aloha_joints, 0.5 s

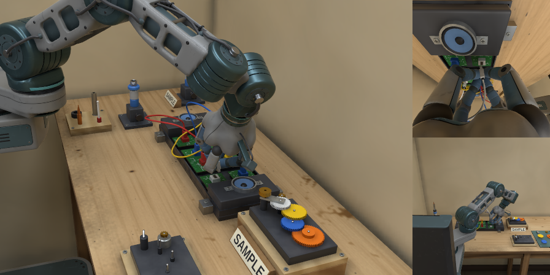R joints 50 -2 53 75 -55 67 -137, 508 -293 860, -2 51 -86, -73 58 36, 3, tips 0 -13 156, 17 0 158, 0 10 156, -9 0 156. Torso joints 574. Base. Camera 181 -1133 1359, 30 84 -45, 94 -33 3
[0.877, -0.032, 0.929, 1.310, -0.965, 1.166, -2.389, 0.02, 0.000, -0.013, 0.156, 0.017, 0.000, 0.158, 0.000, 0.010, 0.156, -0.009, 0.000, 0.156, 0.574, 0.000, 0.000, 0.000]

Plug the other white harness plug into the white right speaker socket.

[0.864, -0.019, 0.948, 1.304, -0.974, 1.167, -2.356, 0.00, 0.000, -0.005, 0.152, 0.000, 0.000, 0.149, 0.000, -0.004, 0.148, 0.004, 0.000, 0.148, 0.574, 0.000, 0.000, 0.000]
